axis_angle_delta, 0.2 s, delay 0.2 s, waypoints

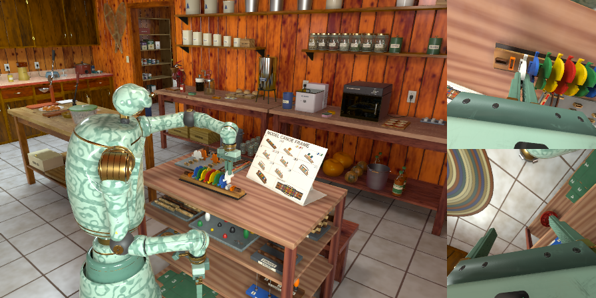R 372 -295 617, 0 0 -100, 0 100 0, 110. L 561 111 918, 0 0 -100, -70 71 0, 6. Base. Camera 307 -1350 1569, 15 93 -34, 99 -15 0

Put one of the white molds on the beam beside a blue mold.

right position: -0.1 0.0 0.1; rotation: 0.89 -0.46 0.00 0.1
left position: 0.0 0.1 -0.3; rotation: 0.12 0.05 0.99 0.1; gripper: 0.0
base: 0.1 0.0 0.0
